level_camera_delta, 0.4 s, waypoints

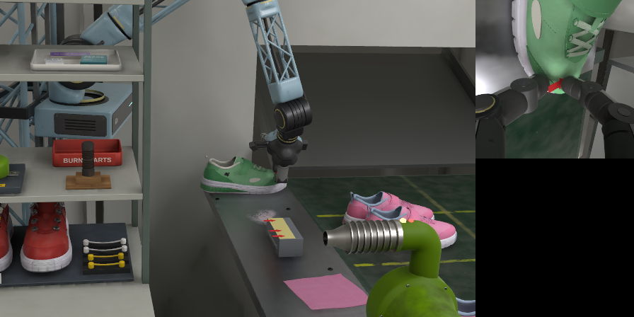R 150 733 2250, -8 79 61, -10 -61 78, 12, tips 0 -18 176, 30 124 157, 0 17 179, -30 125 157. Base. Camera 802, 1 30 96, 100 -4 0

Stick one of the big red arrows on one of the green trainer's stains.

R499505496507499501504t500496500i500501499m500500498r500501500 B500500500
